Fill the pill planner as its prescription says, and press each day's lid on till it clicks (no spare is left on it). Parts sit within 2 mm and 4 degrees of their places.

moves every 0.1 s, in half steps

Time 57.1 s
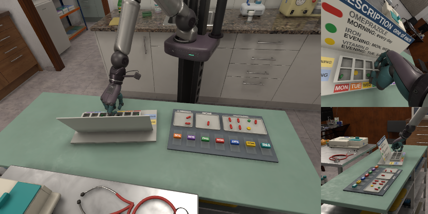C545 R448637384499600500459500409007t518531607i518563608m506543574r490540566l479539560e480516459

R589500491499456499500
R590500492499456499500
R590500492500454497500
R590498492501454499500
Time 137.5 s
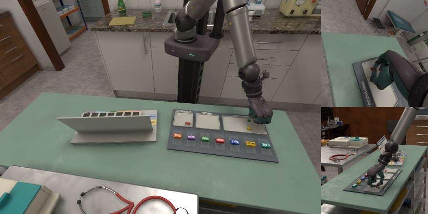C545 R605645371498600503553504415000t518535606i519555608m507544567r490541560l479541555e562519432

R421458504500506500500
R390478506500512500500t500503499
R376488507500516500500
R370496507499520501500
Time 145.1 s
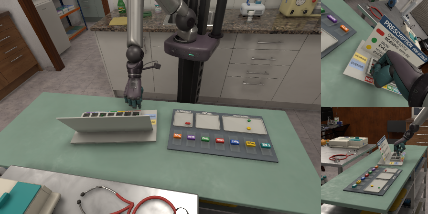C545 R472635390500600501488501401000t523545581i517549625m506544576r490540567l478539562e478513470

R465496501t499499499r500500499
R439498499500506500500t498499500
R418498499499514501500
R397498499499526501500
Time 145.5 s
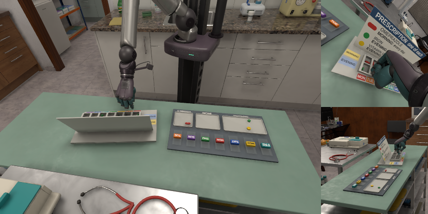C545 R461635389500600500484500401000t521544580i517548625m506544574r490540566l478539559e474516473

R381498498500534500500
R371498497500542500500
R367498496500544500500
R368498497499544501500
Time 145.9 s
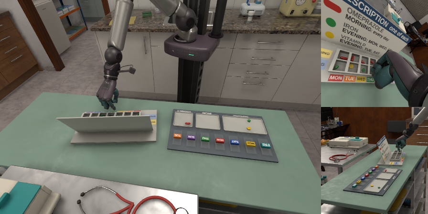C545 R439635389501600501460501408000t521544581i517548625m506544574r490540566l478539559e472518471

R371498497499542501500
R385500496499534501500
R401502497499526501500
R428508500
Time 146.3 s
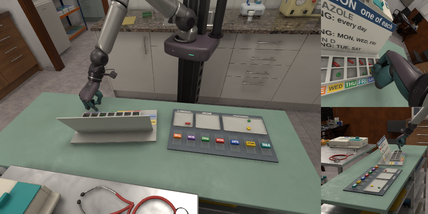C545 R419635388501600500443500418000t521544581i517548625m506544574r490540566l478539559e470523466

R449514500
R475512501
hold
hold
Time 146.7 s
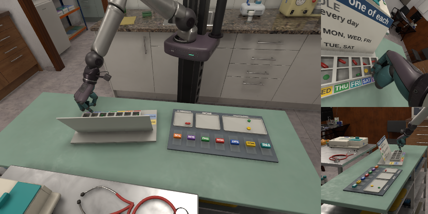C545 R414637388500600500442500418000t521544581i517548625m506544574r490540566l478539559e468527465

R501498501
hold
R503498500
R514502502
R529506504
R543510506
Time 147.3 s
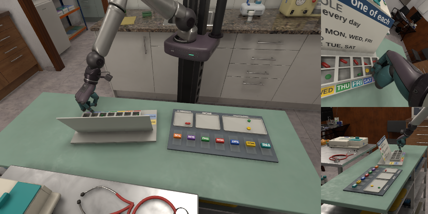C545 R416638388500600500442500418000t521544581i517548625m506544574r490540566l478539559e468526465

R550512507
R543514506
R530518505
R514518502
